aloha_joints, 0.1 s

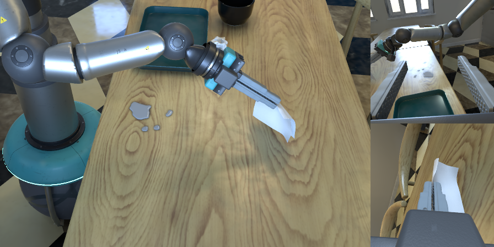R joints 28 36 -25 84 11 -43 107, 616 -308 845, 86 -11 -49, -50 -27 -82, 2. L joints 22 28 -8 96 118 -92 114, 356 55 985, -19 -98 -7, -98 19 1, 80. Torso joints 205. Camera 471 -953 1412, -3 71 -71, 100 6 2
[0.388, 0.480, -0.137, 1.667, 2.054, -1.609, 1.981, 1.00, 0.483, 0.629, -0.438, 1.468, 0.200, -0.754, 1.862, 0.02, 0.205]

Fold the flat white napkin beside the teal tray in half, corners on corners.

[0.388, 0.480, -0.138, 1.667, 2.054, -1.609, 1.981, 1.00, 0.481, 0.619, -0.432, 1.456, 0.191, -0.730, 1.869, 0.06, 0.205]
